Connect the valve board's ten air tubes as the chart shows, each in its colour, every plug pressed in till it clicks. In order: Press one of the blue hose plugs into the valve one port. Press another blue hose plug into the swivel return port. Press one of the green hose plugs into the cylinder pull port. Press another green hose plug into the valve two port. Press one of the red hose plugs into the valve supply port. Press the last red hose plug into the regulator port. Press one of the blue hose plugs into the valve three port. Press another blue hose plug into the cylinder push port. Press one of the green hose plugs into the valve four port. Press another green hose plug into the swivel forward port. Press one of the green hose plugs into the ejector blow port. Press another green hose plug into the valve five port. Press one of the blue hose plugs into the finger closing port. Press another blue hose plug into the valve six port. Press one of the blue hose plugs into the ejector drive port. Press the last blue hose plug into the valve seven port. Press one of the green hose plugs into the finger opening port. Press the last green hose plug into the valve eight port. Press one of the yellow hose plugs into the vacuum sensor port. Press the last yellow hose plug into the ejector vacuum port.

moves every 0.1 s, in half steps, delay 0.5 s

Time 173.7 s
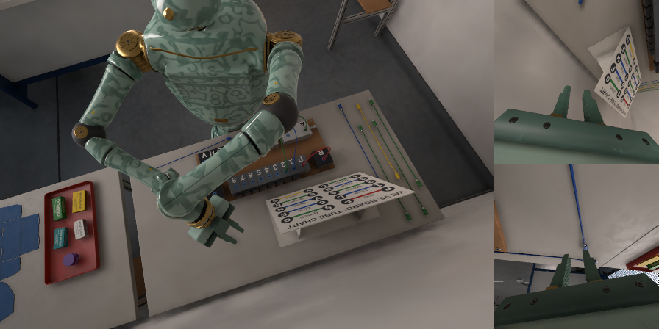C571 R393730310462588530438500421024e355660334 L475662250549581467556500583024e503617314

hold
hold
hold
hold
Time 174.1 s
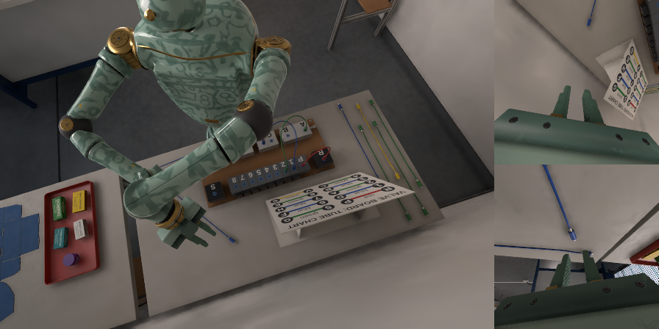C571 R387729313463588531435500424024e351660336 L467662249547581465559500581024e499616312

hold
hold
L501510502
L503526501
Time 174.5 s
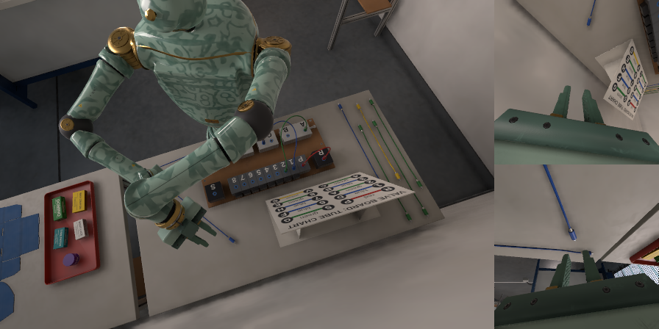C571 R386729313463588531435500424024e351660336 L467662249548581466559500581024e498617312

R503500501 L503550501
L503572501
R502500499 L503592501
L503602501
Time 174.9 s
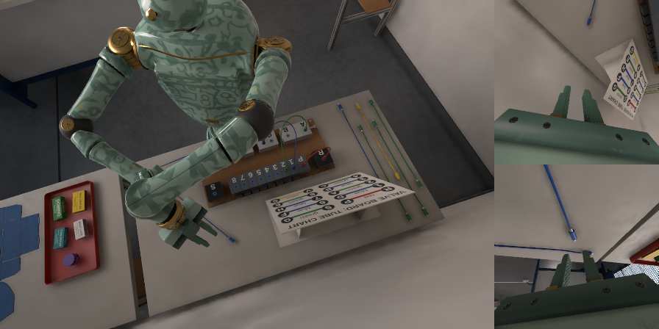C571 R386729313463588531435500424024e351660336 L467662249548581465559500581024e499617312

L501608502
R503498501 L501606502
R503500501 L502608504500500500500e498576490
L504608503
